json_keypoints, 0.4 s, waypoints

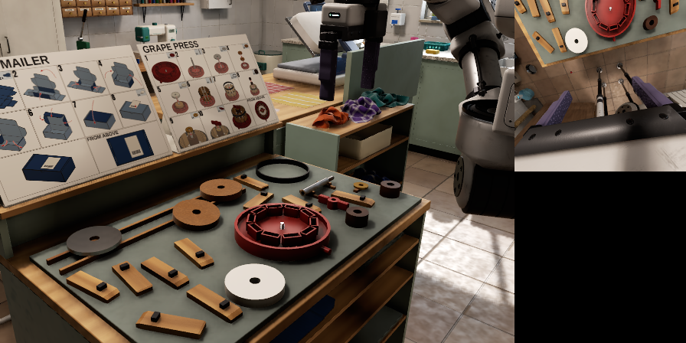R 459 75 1267, 0 0 -100, 0 -100 0, 110. Base. Camera 94 712 1412, 61 -70 -37, -75 -66 2
{"arm": {"points": [459.3, 75.2, 1386.7, 459.3, 140.2, 1266.7, 459.3, 10.2, 1266.7]}, "base": [0.0, 0.0, 0.000]}

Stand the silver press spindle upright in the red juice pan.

{"arm": {"points": [493.4, 37.3, 1355.2, 488.8, 84.1, 1236.0, 475.5, -4.9, 1235.5]}, "base": [-0.3, 0.1, 0.000]}
